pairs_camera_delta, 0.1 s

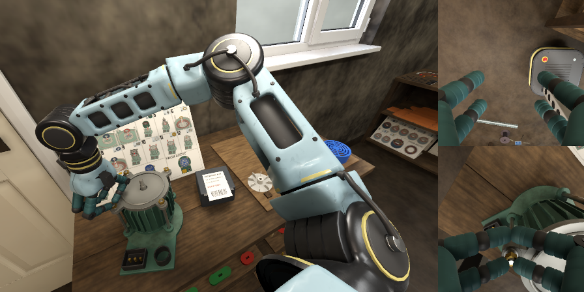R -272 144 469, -3 80 60, 36 -55 75, 0, tips 19 -6 109, 19 7 109, -19 10 109, -19 -10 110. L -451 402 23, 0 79 61, 65 -46 60, 56, tips 19 36 131, 19 -36 131, -19 -37 131, -19 36 131. Base. Head -49 37. Camera 574, 0 -79 -61

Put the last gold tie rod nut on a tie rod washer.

R: position x=+6 y=-4 z=+8 rotation rx=+0.4 ry=+25.2 rz=+19.3 thumb thumb_x=+0 thumb_y=+0 thumb_z=+0 index index_x=+0 index_y=-1 index_z=-1 middle middle_x=+0 middle_y=-4 middle_z=-2 ring ring_x=+0 ring_y=+4 ring_z=-2 | L: position x=+0 y=+0 z=+0 grip=-1 thumb thumb_x=+0 thumb_y=+0 thumb_z=+0 index index_x=+0 index_y=+0 index_z=+0 middle middle_x=+0 middle_y=+0 middle_z=+0 ring ring_x=+0 ring_y=+0 ring_z=+0 | base forward=+0 left=+0 turn_left=+0.0 | head pan=+0.1 tilt=+0.0
